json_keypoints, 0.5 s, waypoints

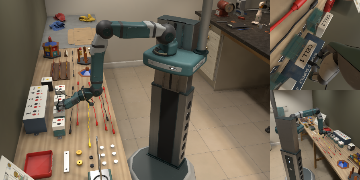R 521 -427 92, 19 -93 -31, 98 20 0, 7, tips 14 30 107, 18 59 110, 7 45 63. Base. Camera 1353 646 947, -72 -47 -50, -55 83 1
{"arm": {"points": [498.1, -315.4, 130.0, 507.9, -429.7, 92.4, 533.9, -424.4, 92.4], "thumb": [14.4, 30.3, 107.1], "index": [18.4, 58.6, 110.1], "middle": [6.5, 45.1, 62.6]}, "base": [0.0, 0.0, 0.000]}

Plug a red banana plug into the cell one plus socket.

{"arm": {"points": [475.5, -286.8, 185.6, 478.7, -392.5, 126.8, 508.4, -387.5, 127.2], "thumb": [16.7, 29.1, 106.4], "index": [17.3, 65.0, 107.8], "middle": [6.5, 43.6, 73.3]}}
